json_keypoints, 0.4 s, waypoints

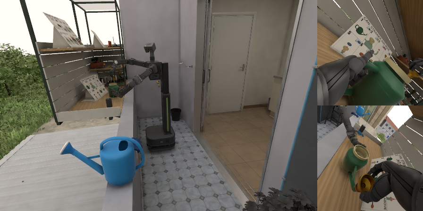R 598 -81 232, 0 0 -100, 40 92 0, 48, tips 13 9 105, 20 70 105, 5 69 105, -8 34 55, -18 33 50. L 584 181 99, -4 -100 1, -100 4 -1, 0, tips 57 -79 67, 19 -36 49, 4 -35 44, -10 -35 44, -24 -39 54. Base. Camera 263 2242 594, -11 -93 -34, -99 13 -5
{"right": {"points": [597.3, -80.8, 351.8, 584.0, -112.2, 231.8, 611.3, -49.7, 231.8], "thumb": [12.6, 8.9, 104.6], "index": [20.0, 70.1, 105.3], "middle": [5.1, 69.4, 105.2], "ring": [-8.0, 33.9, 55.5], "little": [-18.2, 33.1, 49.8]}, "left": {"points": [588.3, 300.8, 97.6, 573.6, 181.3, 98.6, 593.6, 180.5, 98.8], "thumb": [57.1, -79.0, 66.8], "index": [18.8, -35.8, 49.1], "middle": [4.1, -35.2, 44.3], "ring": [-10.1, -34.9, 44.0], "little": [-24.3, -39.1, 53.5]}, "base": [0.0, 0.0, 0.000]}

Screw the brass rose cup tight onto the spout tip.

{"right": {"points": [598.5, -80.9, 351.8, 584.8, -100.7, 231.8, 612.3, -61.6, 231.7], "thumb": [15.7, 48.7, 91.5], "index": [18.0, 47.8, 101.3], "middle": [4.2, 48.8, 99.1], "ring": [-8.0, 33.9, 51.3], "little": [-17.2, 34.1, 47.1]}, "left": {"points": [588.5, 300.8, 97.4, 573.7, 181.3, 97.6, 593.7, 180.5, 97.5], "thumb": [53.7, -80.7, 67.3], "index": [19.0, -37.6, 47.0], "middle": [4.1, -38.1, 43.7], "ring": [-10.2, -36.2, 41.8], "little": [-24.4, -39.4, 51.7]}}
